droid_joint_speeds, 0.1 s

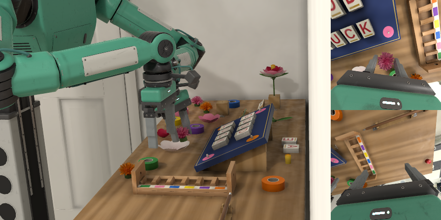R joints 57 56 -66 113 -108 94 -127, 516 -288 197, -1 -1 -100, 0 -100 1, 110. L joints 52 22 -83 112 41 -96 64, 456 15 101, 22 2 -98, -36 -93 -10, 49. Torso joints 757. Base. Camera 972 -1443 578, -35 90 -25, 94 34 -8

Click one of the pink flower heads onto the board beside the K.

[0.00, 0.00, 0.00, 0.00, 0.00, 0.00, 0.00, 0.00, -0.10, -0.17, 0.06, -0.13, -0.61, -0.08, 1.08, 0.56, 0.001, 0.000, 0.000, 0.00]
